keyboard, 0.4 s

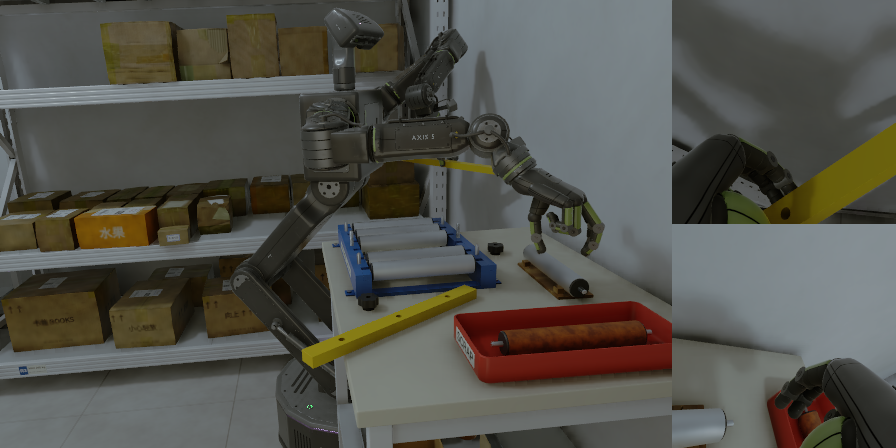R 365 272 783, 8 99 -11, 82 -13 -56, 54, tips 15 12 124, 24 81 125, 6 81 125, -10 40 65, -21 39 59. L 324 231 1492, 0 100 -1, -78 -1 -63, 23, tips 15 -28 124, 24 -66 126, 7 -66 125, -10 -43 56, -22 -42 51. Base. Camera 380, -1 27 96, 100 5 0

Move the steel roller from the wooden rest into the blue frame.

R> d20 f1 w62 i2 q16 j3 x1 L> x15
